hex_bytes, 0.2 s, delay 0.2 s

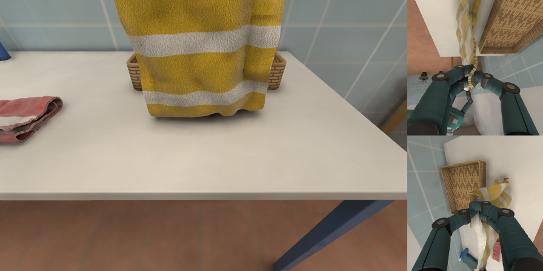R 101 -106 325, 1 83 56, 0 56 -83, 0, tips 0 -4 142, 12 -2 141, -12 9 146. L -113 -106 318, 66 70 26, -18 -19 96, 0, tips 0 6 142, 12 -6 145, -12 -8 145. Base. Head 0 42. Camera 247, 0 67 74, 100 0 0

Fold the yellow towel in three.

7F28F78397768017FEFFF80080080080080080080080080087A7378448397F9807FFF8008008008008008008008137FE800800800800800
